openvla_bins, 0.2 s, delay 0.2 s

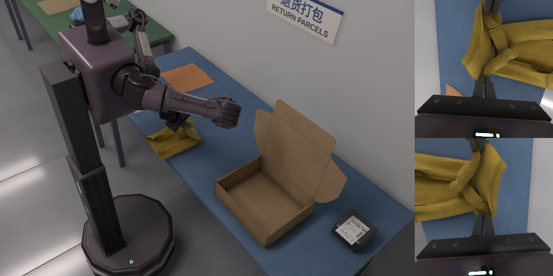R -96 -59 1625, 36 28 89, 66 -75 -4, 3. L -182 -142 1705, 50 40 77, -66 75 4, 3. Base. Camera 2042, 4 -71 -70

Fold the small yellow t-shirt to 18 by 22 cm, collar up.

120 137 129 136 134 122 13 120 137 129 134 135 121 2 128 128 128
